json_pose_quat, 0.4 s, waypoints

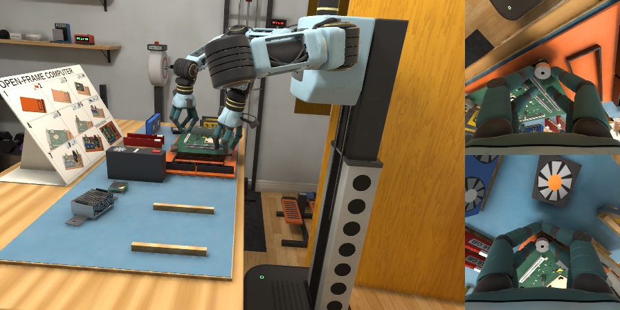R 501 -157 54, 5 -7 -100, -81 -59 0, 0, tips 19 -8 128, 19 6 127, -19 17 131, -19 -18 131. L 329 46 56, 18 -10 -98, 48 88 0, 21, tips 19 19 131, 19 -19 131, -19 -14 131, -19 14 131. Base. Camera 289 1030 396, 1 -94 -35, -100 -4 6
{"right": {"position": [0.501, -0.157, 0.054], "rotation": [0.019, 0.890, -0.454, 0.037], "gripper": 0.000, "thumb": [0.019, -0.008, 0.128], "index": [0.019, 0.006, 0.127], "middle": [-0.019, 0.017, 0.131], "ring": [-0.019, -0.018, 0.131]}, "left": {"position": [0.329, 0.046, 0.056], "rotation": [0.100, 0.246, 0.964, -0.026], "gripper": 0.021, "thumb": [0.019, 0.019, 0.131], "index": [0.019, -0.019, 0.131], "middle": [-0.019, -0.014, 0.131], "ring": [-0.019, 0.014, 0.131]}, "base": [0.000, 0.000, 0.000]}

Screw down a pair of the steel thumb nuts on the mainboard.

{"right": {"position": [0.501, -0.157, 0.055], "thumb": [0.019, -0.007, 0.128], "index": [0.019, 0.005, 0.127], "middle": [-0.019, 0.004, 0.126], "ring": [-0.019, -0.005, 0.126]}, "left": {"position": [0.316, 0.038, 0.057], "rotation": [0.078, 0.644, 0.758, -0.071], "gripper": 0.004, "thumb": [0.019, 0.010, 0.127], "index": [0.019, -0.006, 0.126], "middle": [-0.019, -0.002, 0.126], "ring": [-0.019, 0.002, 0.126]}}
